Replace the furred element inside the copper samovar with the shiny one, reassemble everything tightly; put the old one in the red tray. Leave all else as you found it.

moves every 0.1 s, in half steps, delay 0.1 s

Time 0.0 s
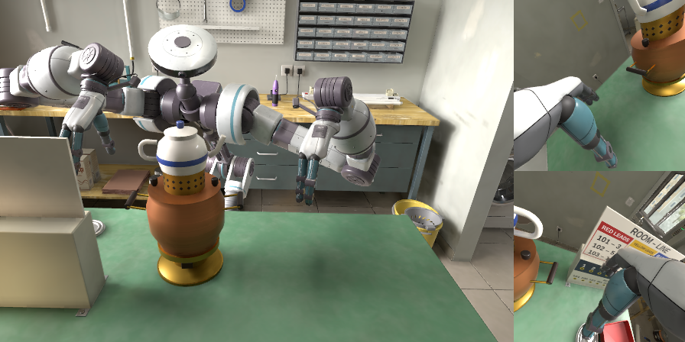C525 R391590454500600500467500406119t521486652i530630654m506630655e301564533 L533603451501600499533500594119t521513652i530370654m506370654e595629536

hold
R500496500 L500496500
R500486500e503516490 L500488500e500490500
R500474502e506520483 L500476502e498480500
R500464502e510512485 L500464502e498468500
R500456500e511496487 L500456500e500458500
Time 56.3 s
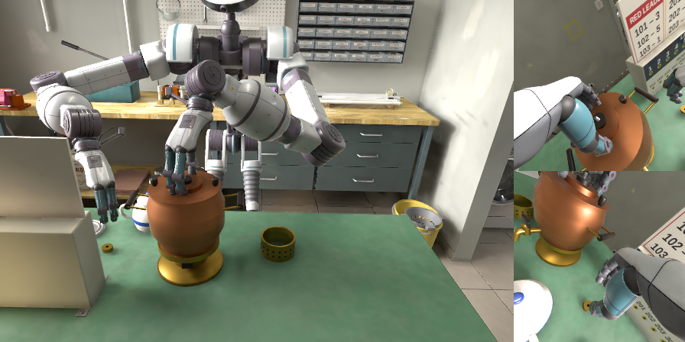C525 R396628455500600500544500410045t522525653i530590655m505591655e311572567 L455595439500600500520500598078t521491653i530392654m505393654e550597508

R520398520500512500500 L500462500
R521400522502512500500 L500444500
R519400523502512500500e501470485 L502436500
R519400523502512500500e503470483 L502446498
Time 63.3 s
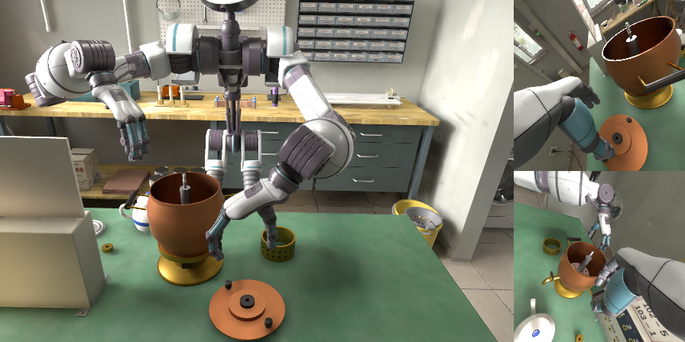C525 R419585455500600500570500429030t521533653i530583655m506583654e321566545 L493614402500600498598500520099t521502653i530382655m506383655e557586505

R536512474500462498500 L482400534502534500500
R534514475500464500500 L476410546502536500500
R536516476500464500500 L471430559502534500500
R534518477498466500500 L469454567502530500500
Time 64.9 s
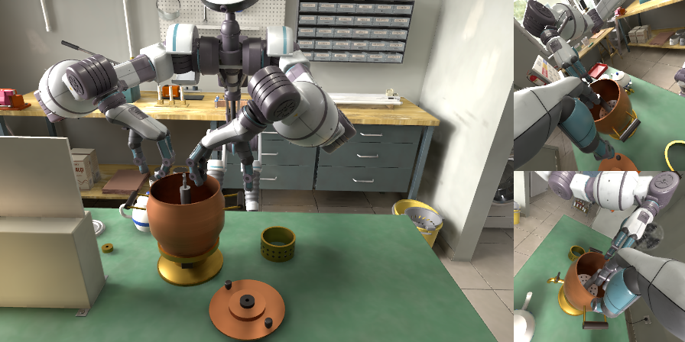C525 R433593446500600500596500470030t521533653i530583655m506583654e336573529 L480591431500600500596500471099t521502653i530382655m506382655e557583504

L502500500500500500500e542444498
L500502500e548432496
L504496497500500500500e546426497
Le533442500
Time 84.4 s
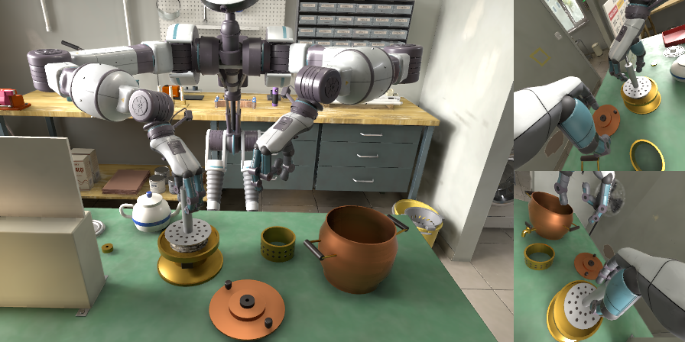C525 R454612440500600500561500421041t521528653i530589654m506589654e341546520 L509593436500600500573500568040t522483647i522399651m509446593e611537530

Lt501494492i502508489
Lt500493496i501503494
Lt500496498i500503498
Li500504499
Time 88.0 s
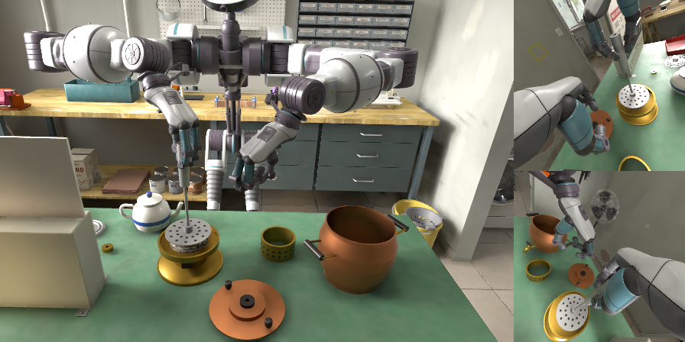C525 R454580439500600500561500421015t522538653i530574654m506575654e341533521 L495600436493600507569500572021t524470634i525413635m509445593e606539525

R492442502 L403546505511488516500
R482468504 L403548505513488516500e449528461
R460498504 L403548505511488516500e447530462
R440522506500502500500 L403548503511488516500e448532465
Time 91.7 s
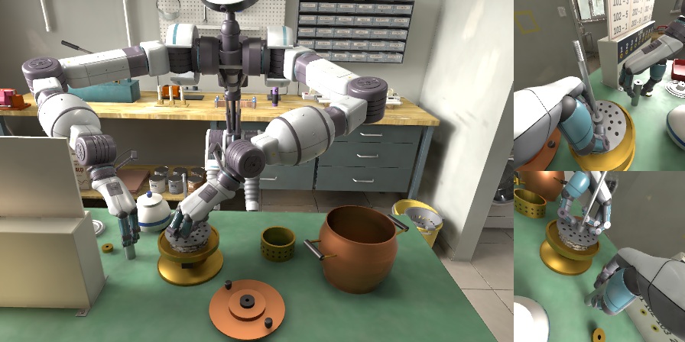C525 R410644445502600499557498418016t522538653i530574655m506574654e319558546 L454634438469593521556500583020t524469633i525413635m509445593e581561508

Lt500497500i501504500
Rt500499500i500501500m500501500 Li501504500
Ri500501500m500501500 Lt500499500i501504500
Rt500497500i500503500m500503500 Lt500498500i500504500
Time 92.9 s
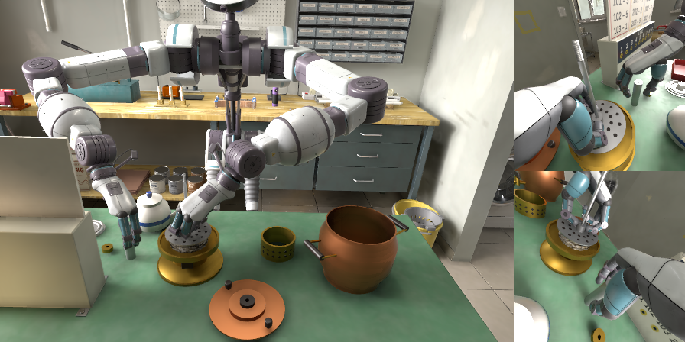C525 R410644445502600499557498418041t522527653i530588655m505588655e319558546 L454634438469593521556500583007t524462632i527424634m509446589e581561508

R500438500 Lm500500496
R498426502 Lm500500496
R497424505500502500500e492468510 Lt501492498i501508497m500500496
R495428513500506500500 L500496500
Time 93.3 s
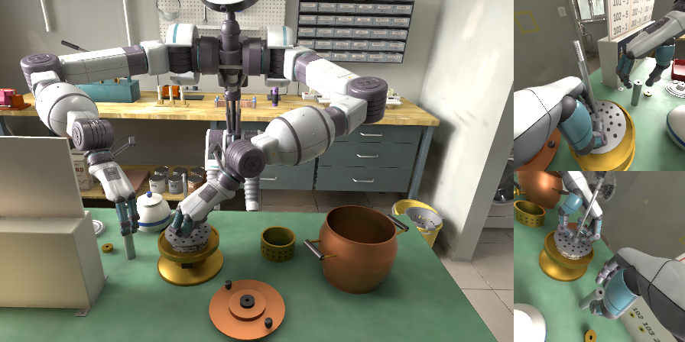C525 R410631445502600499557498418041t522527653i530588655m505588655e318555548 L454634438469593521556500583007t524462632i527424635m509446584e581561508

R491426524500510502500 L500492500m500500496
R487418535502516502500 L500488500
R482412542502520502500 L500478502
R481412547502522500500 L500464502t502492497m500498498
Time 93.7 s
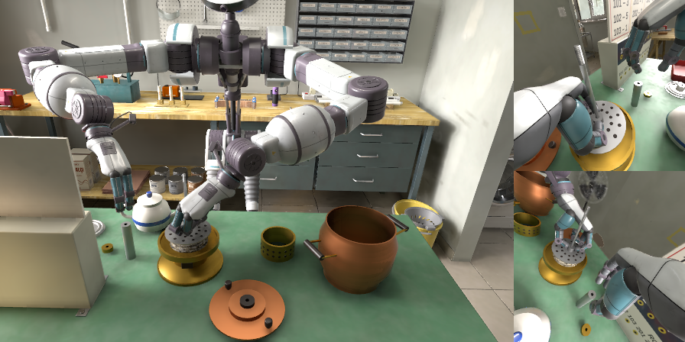C525 R408616450501600499549499413041t522527653i530588655m505588655e314549553 L454632438469593521556500583006t524462633i526424635m509446580e581560508

R483416548502522502500e480470541 L500440500e506466499
R483422546502522502500e483470536 L500418498e508454498
R487438535502516502500 L500402498e506448499
R491458524502512502500 L500404502e506452501
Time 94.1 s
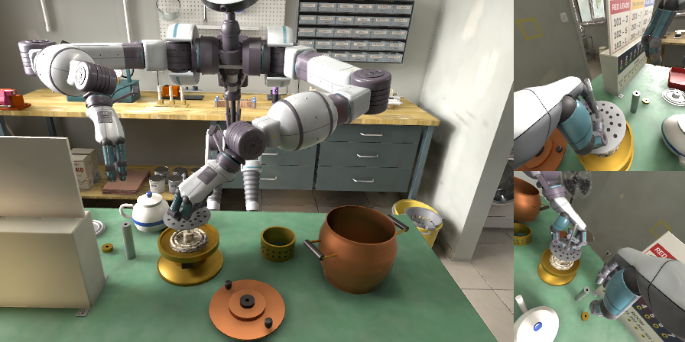C525 R404599460500600499535499406041t522527653i530588655m505588655e310543561 L454619438469593521556500583007t524462633i526424635m509444578e582554508

R496478511 L498400498e504452501
R499494504 L500404498e502454500
L500406498e500456500
L500410500e502458502
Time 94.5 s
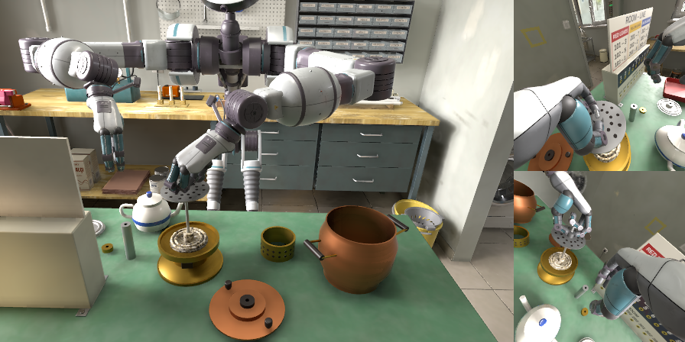C525 R404595462500600500532500405041t522527653i530588655m505588655e309542564 L454599438469593521556500583007t524462633i526424635m509444578e584544508

L507424503e505464505
L520446506
L546460513500502500500
L572476522
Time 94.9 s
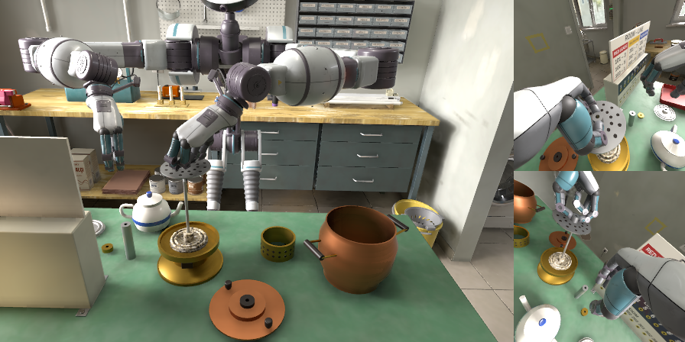C525 R403595462500600500532500405041t522527653i530588655m505588655e309541564 L456585439469593521556500583007t524462633i526424635m509444578e585537510

L583492528e568502545
L580506533e567506548
L569534539502502500500e560516545
L558560545502504500500e556528544
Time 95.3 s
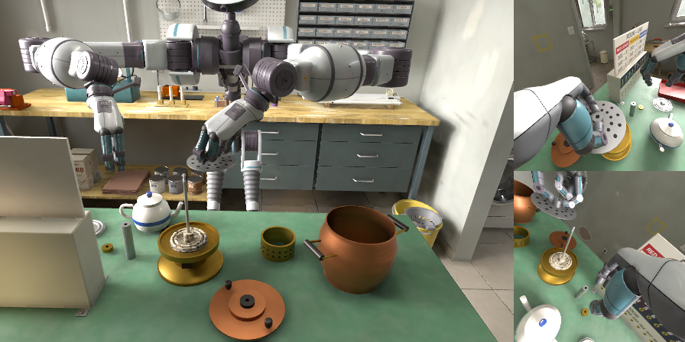C525 R404595462500600500532500405041t522527653i530588655m505588655e309542563 L473585445469593520556501583007t524462633i526424635m509444578e598537518

L542582549e547536540
L530594549e537540533
L518602551502502500500e528542527
L510608551e520544520
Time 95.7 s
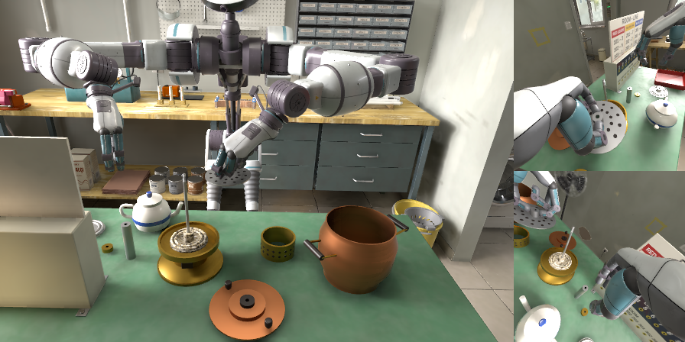C525 R404595462500600500532500405041t522527653i530588655m505588655e309541564 L480601455469593521558500582007t524462633i526424635m509444578e608544526

L504604548500502500500e516542517
L500606549500502500500e511544514
L499606547500502500500e507546513
L499602545500502500500e504546511
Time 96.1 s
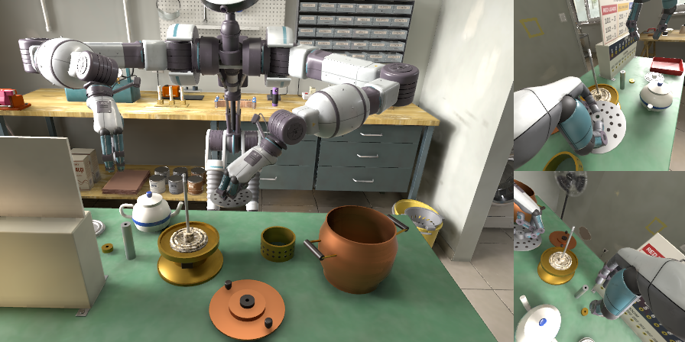C525 R404595462500600500532500405041t522527653i530588655m505588655e309542563 L481623465470593522559500581007t524462633i526424635m509444578e611553530

L500598541500502500500e502546510
L499596537e500546508
L498586531e500542508
L497580527500502500500e497540507
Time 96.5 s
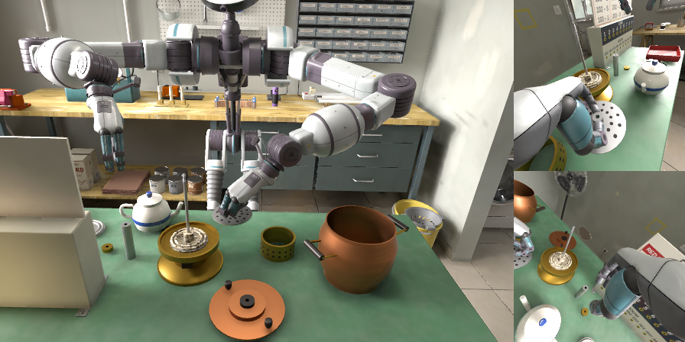C525 R404595462500600500532500405041t522527653i530588655m505588655e309542563 L481643473470593522560500580007t524462633i526424635m509444578e612562532

L500566520e497536505
L500548510e496526503
L501528504e498514502
Le498504500
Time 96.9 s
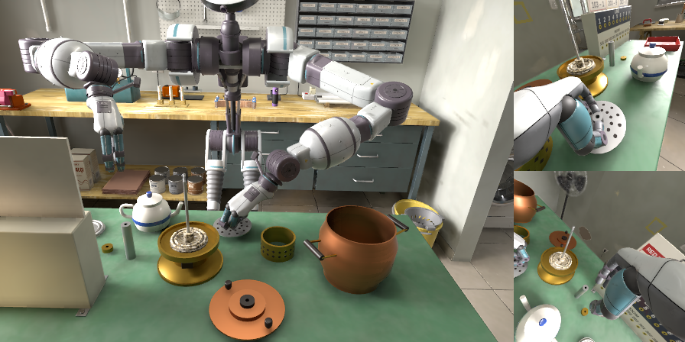C525 R404595462500600500532500405041t522527653i530588655m505588655e309542563 L481656477471593523561500579007t524462633i526424635m509444578e611569533

L500500500
hold
Ri500501500
Rt500496501i499507501m500495497
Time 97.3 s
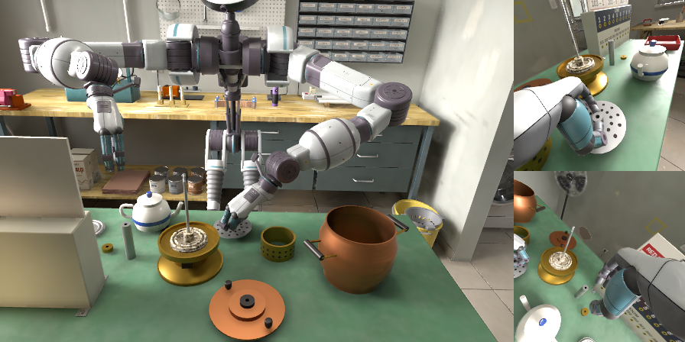C525 R404595462500600500532500405041t522527653i530588655m505588655e309542563 L481656477471593523561500580007t524462633i526424635m509444578e611570533

Rt500484502i497520502m501479484
Rt500470501i494528501m502468461
Rt500466498i493532497m502473450
Rt500475496m502488463
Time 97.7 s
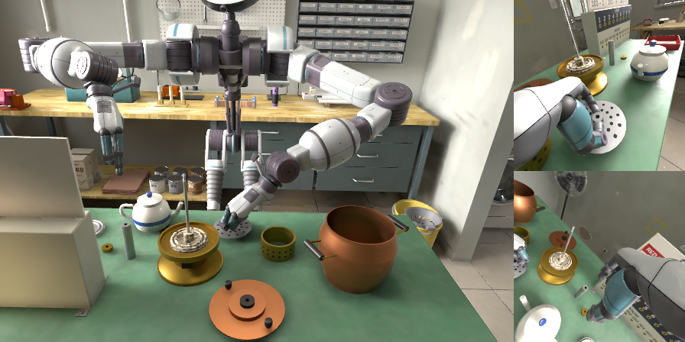C525 R404595462500600500532500405062t521504655i526614657m507560625e309542563 L481656477471593523561500580007t524462633i526424635m509444578e611570533

Ri497511497m501499480
Rm501500491
Rm500500495
hold
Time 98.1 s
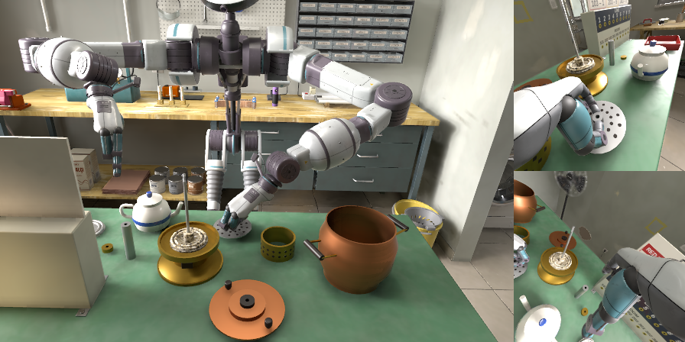C525 R404595462500600500532500405085t521486652i522628653m509554595e309542563 L481656477471593523561500580007t524462633i526424635m509444578e611570533

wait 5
Rt500505501i500499500 L500508502498500502500
Rt500510502i500496502 L500516502497500505500
Rt500513501i500493501 L502520502
Rt500512500i500492500 L500516500
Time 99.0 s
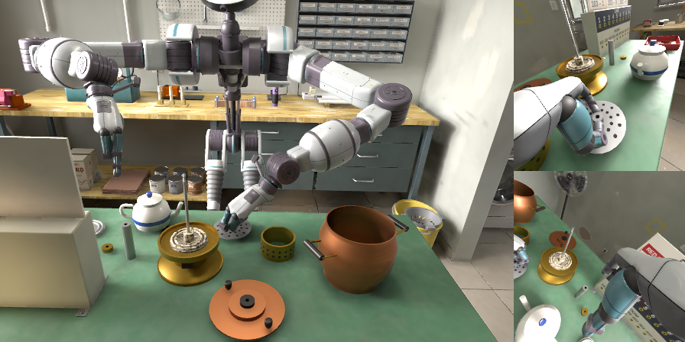C525 R404595462500600500532500405078t522491653i522625654m508554593e309542563 L481658477469593522561501580007t524462633i526424635m509444578e611571534

Rt500511500i500491500 L500512500
Rt500511500i500491500 L500510500
Rt500510499i500490500
Rt501510493i500489498 L500502500
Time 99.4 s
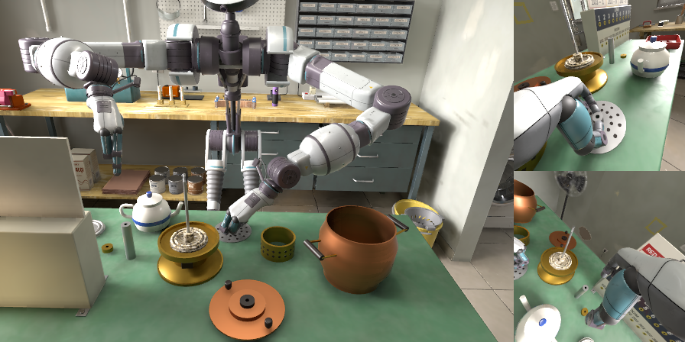C525 R404595462500600500532500405057t522506653i522613655m508554593e309542563 L481660477469592522561502580007t524462633i526424635m509444578e611573534

Rt502511485i500489492
Rt502510482i501490487
Rt501506488i502491484
Rt501506494i503492488
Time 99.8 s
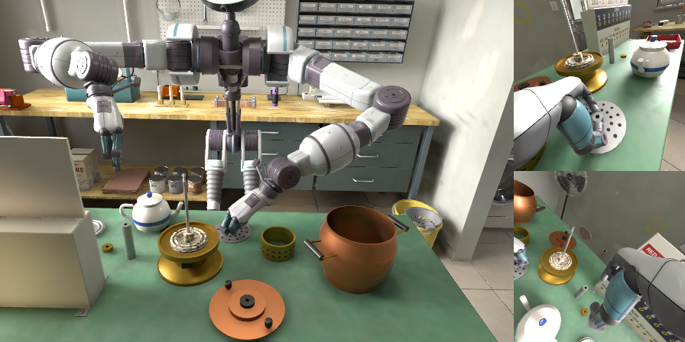C525 R404595462500600500532500405034t524521639i522598647m508554593e309542563 L481661477469592522561502580007t524462633i526424635m509444578e611573534

Rt500504498i499501503m500500499
Rt500507498i499500504m500500497
Rt499500500i501498497m500501500
Rt500500501i501498493m500500501
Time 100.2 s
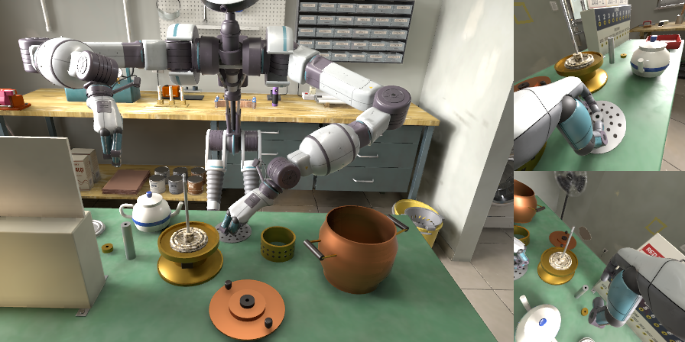C525 R404595462500600500532500405026t524528633i523594642m508554592e309542563 L481661477469592522561502580007t524462633i526424635m509444578e611573534

Rt500499501i501499496
Rt500501500i500500499
Rt501504499i501496499m500500498 Lt502495499i501505498
Rt500500499i500498500m500500499 Lt500499500i500501500
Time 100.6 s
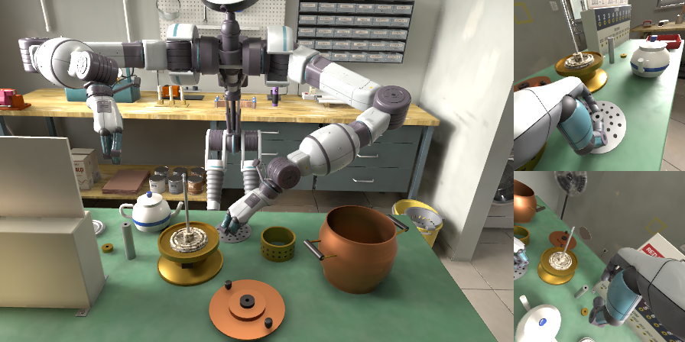C525 R404595462500600500532500405024t524528634i525591635m508554593e309542563 L481661477469592522561502580007t524462633i526424635m509444578e611573534

Rt500501499i500498499 Lt500501500i500499500
Rt500498500i500500501m500500501
Lt500501500i500499500
Lt500501500
Lt500504500i500496500
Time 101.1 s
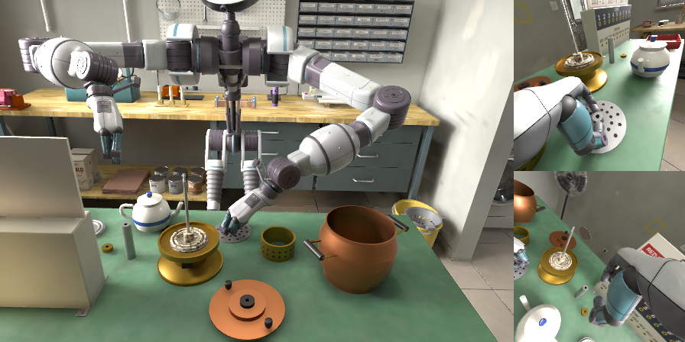C525 R404595462500600500532500405023t524529633i525588635m508554593e309542563 L481661477469592522561502580010t524463633i526422635m509444578e611573534

Lt500509502i499491500m500501505
Lt500508500i499491499m500502509
Lt500503500i499495500m500502509
Lm500501508
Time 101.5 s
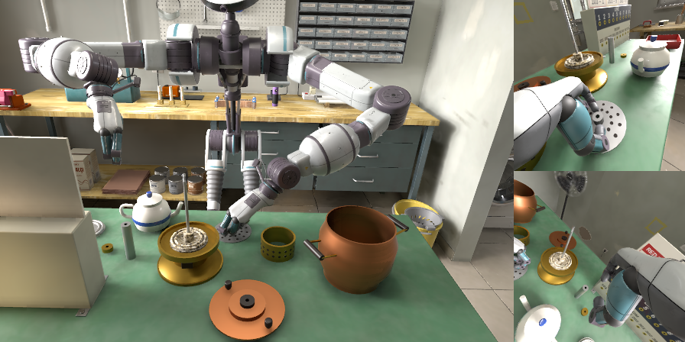C525 R404595462500600500532500405023t524528633i525588636m508554593e309542563 L481661477469592522561502580021t524471634i526415635m509445583e611573534

Lm500500506
hold
hold
hold
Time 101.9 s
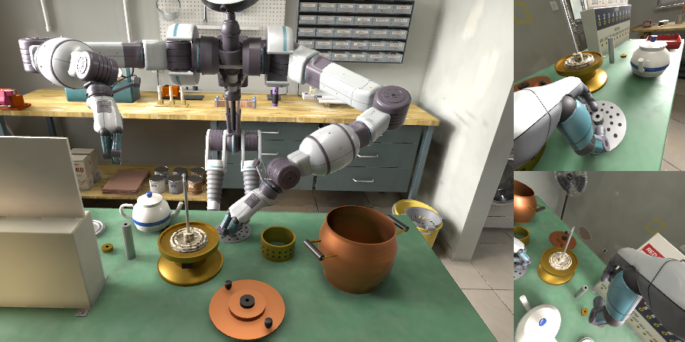C525 R404595462500600500532500405023t524528633i525588636m508554593e309542563 L481661477469592522561502580021t524471633i525413635m509446592e611573534

L500498500
L500492500m500500501
L500476500
L502458498
L506442491e510462498
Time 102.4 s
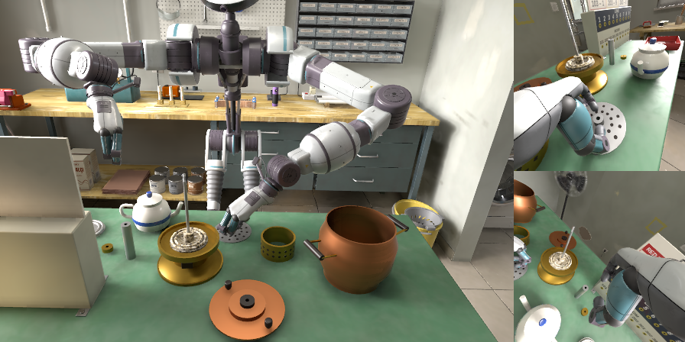C525 R404595462500600500532500405023t524528633i525588636m508554593e309542563 L481658477469592521561502580021t524471633i525413635m509446593e611572534

L512434479497502496500e509452496
L522424465495504493500e507446495
L527416454492506489500e507442495
L534414446491506487500e507440495
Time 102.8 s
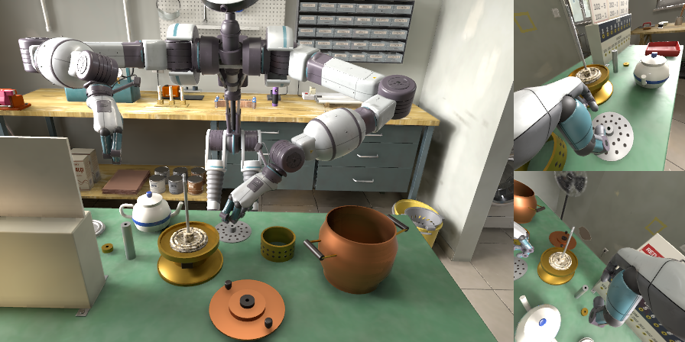C525 R404595462500600500532500405023t524528633i525588636m508554593e309541564 L484644472472594519562503579021t524471633i525413635m509446593e613564534

L537414442491508487500e503444493
L540414437489508486500e501446494
L540414437489508486500
L540414437489506486500
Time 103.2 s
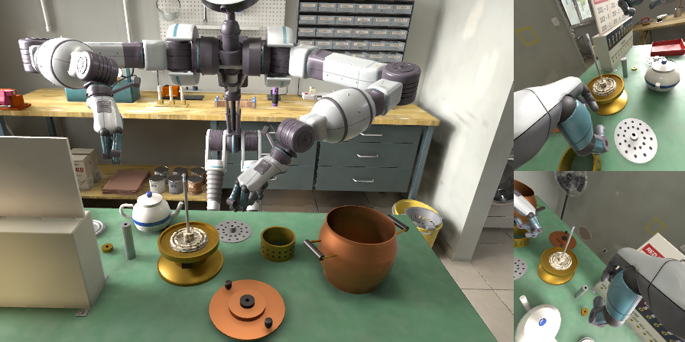C525 R404595462500600500532500405023t524528633i525588636m508554593e309542563 L492626460481597513566502575021t524471633i525413635m509446593e614553533

L540414437489506486500
L540414437489508486500e492454491
L539418439489508486500e490454490
L539418439489506486500e490458492
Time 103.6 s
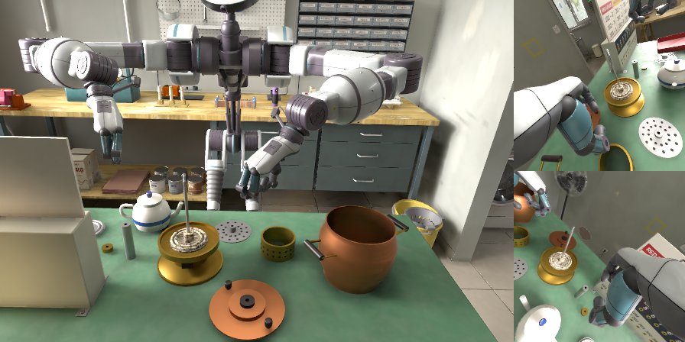C525 R404595462500600500532500405023t524528633i525588636m508554593e309542563 L501609447491599507570501571021t524471633i525413635m509446593e613544532

L534426444491506487500e488466490
L526440456492504489500
L519464472495504493500
L509482486
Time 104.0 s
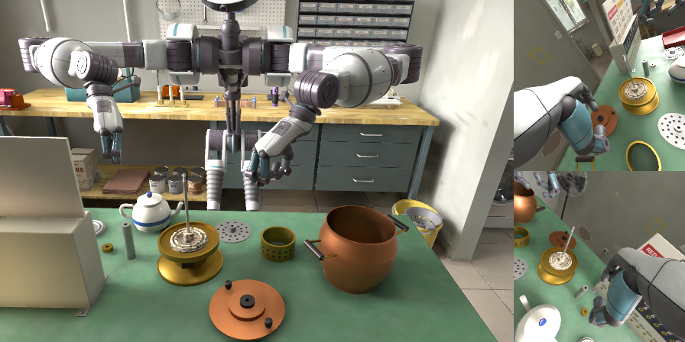C525 R404595462500600500532500405023t524528633i525588636m508554593e309541563 L508595437499600501573500569021t524471633i525413635m509446593e611537530

hold
hold
hold
Lt500502503i499495502m500499502
Lt500518514i499475507m499490517
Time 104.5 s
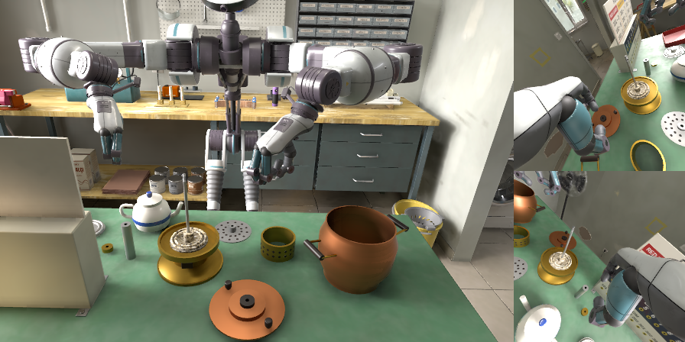C525 R404595462500600500532500405023t524528633i525588636m508554593e309541563 L509594435500600500573500568021t524471633i525413636m509446593e611536530

Lt500542515i501450503m497457543
Lt496561500i504442494m497416540
Lt497552486i506456489m498412519
Lt495532482i504476490m501442497
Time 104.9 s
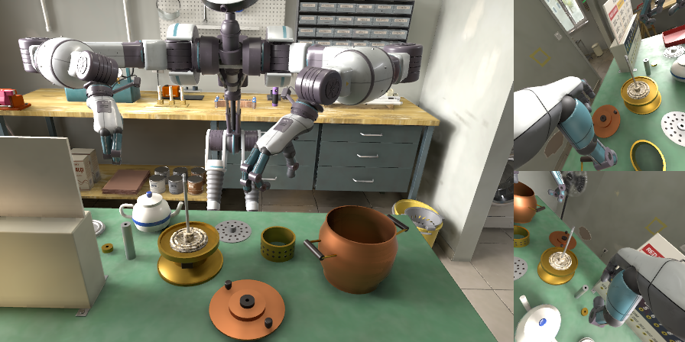C525 R404595462500600500532500405023t524528633i525588636m508554593e309541563 L509594435500600500573500568119t522523647i527356637m505385641e611536530

Lt500512489m501473492
Lt501504494m501488494
Lm500493497
Lt500499500i501501502m500499500
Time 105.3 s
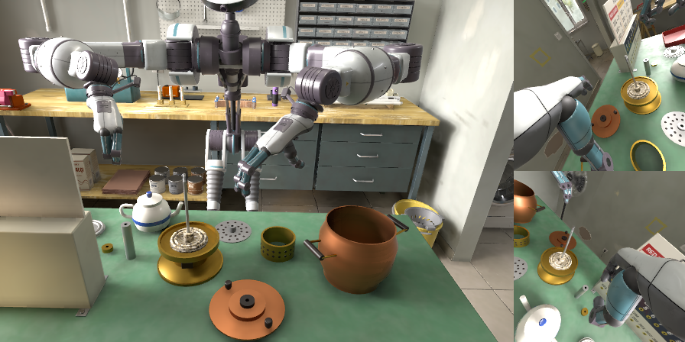C525 R404595462500600500532500405023t524528633i525588636m508554593e309541563 L509594435500600500573500568119t521544631i529341630m506341632e611536530

R511508494499502496500 L492508500503498504500
R526518487501506494500 L479518498508498509500
R548532476502510489500 L462534493515498515500i500501501
R568544464503512485500 L449546490523498522500
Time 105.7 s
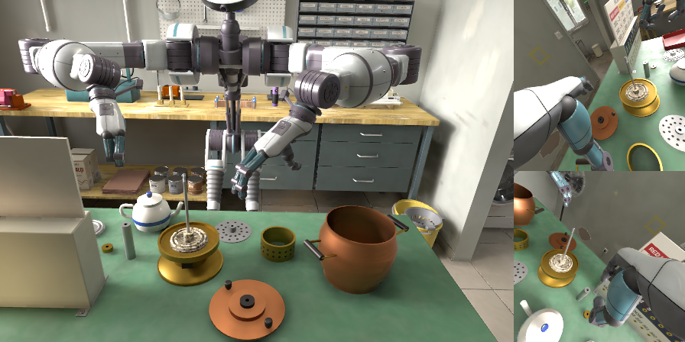C525 R407597461503600501529500404023t524528633i525588636m508554593e310542562 L506596436496600504572500569119t521543631i530342632m506341633e610537529

R582556459502514481500 L441558489525496525500e467548466
R585558456502514481500 L437560490526496527500e465552468
R586556458502516479500 L435560493526496529500e461560467
R588554460502516479500 L435556493526496529500
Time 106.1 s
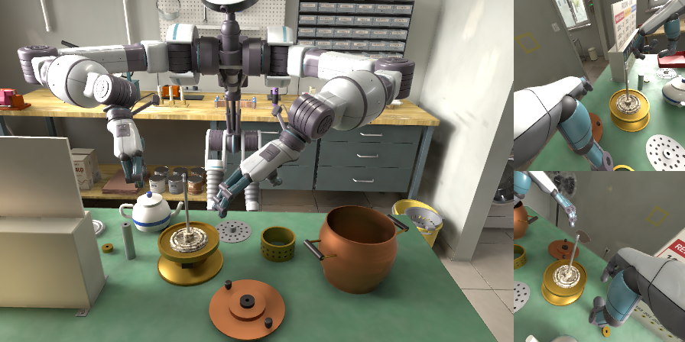C525 R424608452515599502520499402023t524528633i525588636m508554593e317547549 L493607434478595521571500571119t521543631i530342633m506341633e603546522

R586558460502516479500e547536438 L436560495528494529500
R584558459502516479500e549540441 L435560493528494529500
R580558462502516481500e550542445 L435562493526496529500
R575560465501514484500e549548451 L434566495526496529500
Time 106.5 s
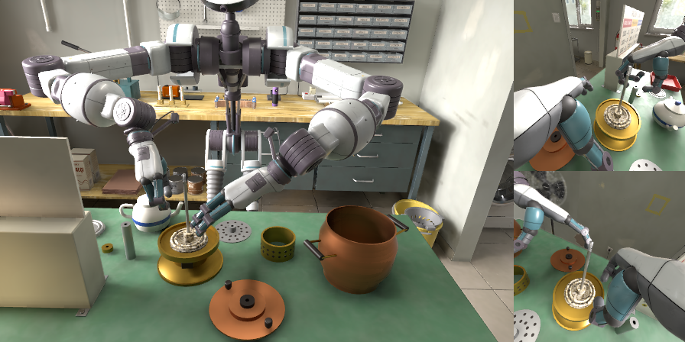C525 R442619444529596502509500400023t524528633i525588636m508554593e326554535 L479618433459583538569500573119t521543631i530342633m506341633e594560516

R560552472499510486500 L432566497526496529500
R539544482500508490500 L432566497526494527500
R518528490 L443558501521496522500
L456546505513496514500
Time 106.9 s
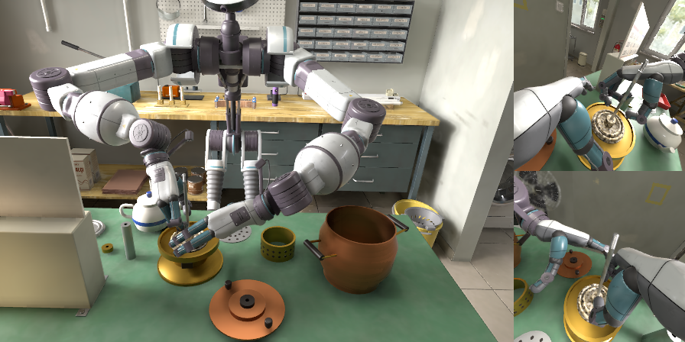C525 R453629439537593502502501400023t524528633i525588636m508554593e335562528 L465631433444565551567500575119t521543631i530342633m506341633e582578513

L476526505505498507500
L491512506
L500502502
L500500500e502494498
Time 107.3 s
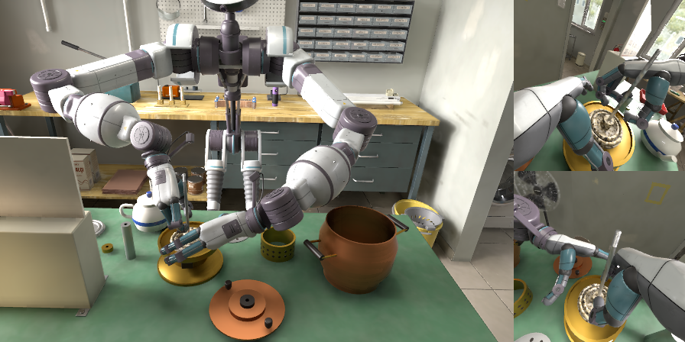C525 R453630439537593501502500400023t524528633i525588636m508554593e336564527 L460635434440560553566500575119t521543631i530342633m506341633e577586513

R500502500 Le502494498
hold
hold
R500512500 L495508505
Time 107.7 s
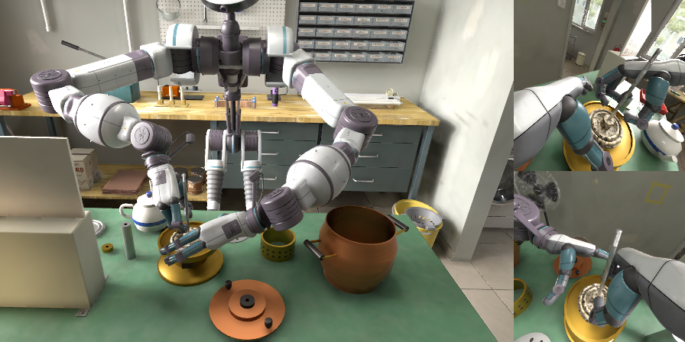C525 R453630439537593501502500400023t524528633i525588636m508554593e336564527 L460636434440560553566500575119t521543631i530342633m506341633e577586513

R500530500 L488524511
R500544500 L482534514
R500540500e504516501 L482530512
R500530498e504510499 L484522511
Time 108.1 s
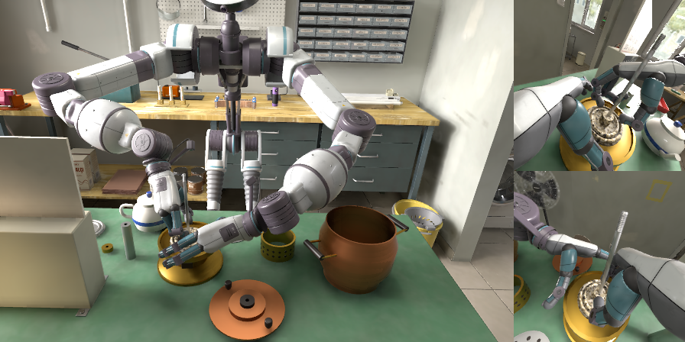C525 R453636439537593501502501400023t524528633i525588636m508554593e336567527 L458640436440561553566500575119t521543631i530342633m506341633e576588513

R500524500e502508500 L488516511
R500518502e502508500 L493512507
Lt499498501
hold
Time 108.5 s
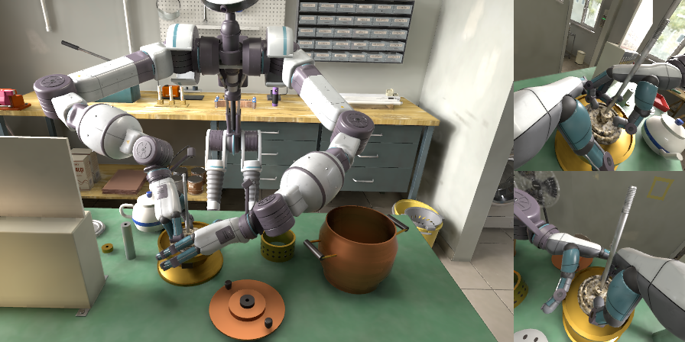C525 R453640439537593501502500400023t524528633i525588636m508554593e337568527 L456642437441561553566499575119t523544630i530342633m506341633e575589513

L498506502
Ri500499499 Lt498498501i500501501
Rt500504500i500495499 Lt499495504i500505504m500504504
Rt500505500i500495500 Lt499493508i500508507m500508507
Ri501495500 Lt499489510i500510509m500510509
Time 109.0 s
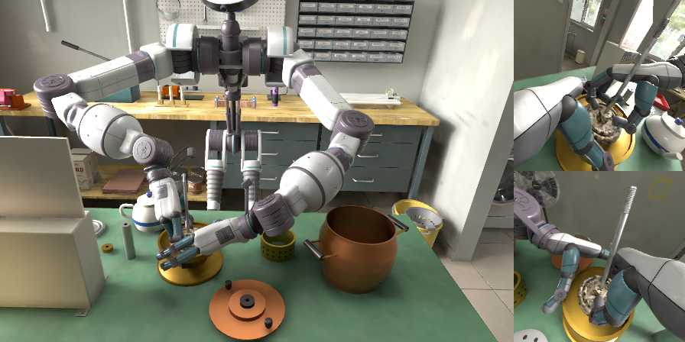C525 R453640439537593501502500400020t524530633i525586635m508554593e337568527 L456643437441561553566499575119t523543631i530345635m506343635e575589513

Ri501495500 Lt498489509i500510509m500511509
Rt500502500i501495500 Lt498487508i500505504m500505504
Rt500502500i500495500 Lt497488507i500501500m500505504
Rt500503500i500501500 Lt497491506i500508503m500502500
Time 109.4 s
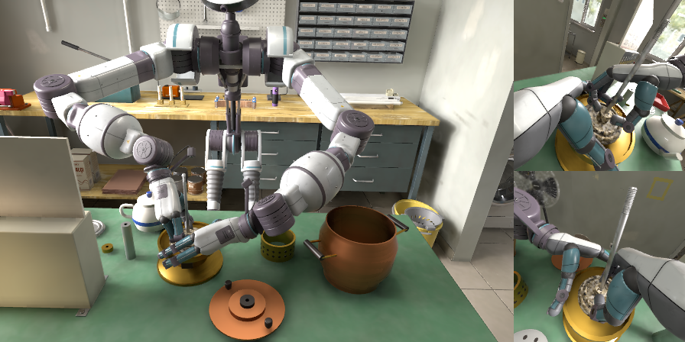C525 R453640439537593501502500400013t524534633i526580635m508554593e337568527 L456642437441561553566499575119t525535639i530352643m506354644e575589513

Rt500499500i500499500 Lt496487506i500517507m500506501
Rt501507497i502491496m500500498 Lt496478509i499525509m500510501
Rt502514494i503483492m500499496 Lt496477509i499525509m500510502
Rt502519492i504481490 Lt496476509i499528509m501511503
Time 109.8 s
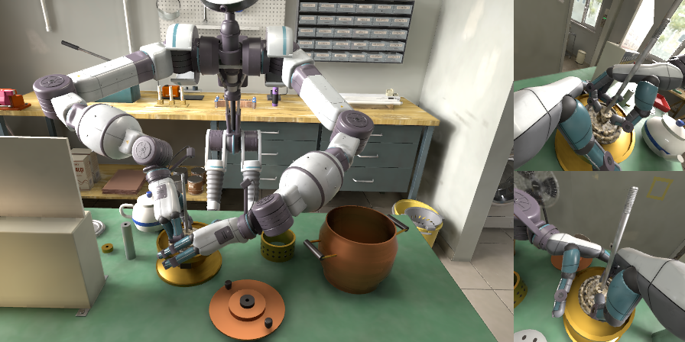C525 R453640439537593501501500400011t524536632i526579635m508554592e337568527 L455643437441561553566499575119t526531642i530354643m505358645e575589513

Rm500500496 Lt495475509
Rt502519492i503480490m500500496 Li498528510
Rt502518493m500500496 Lt495476509i498529510
Rm500500496
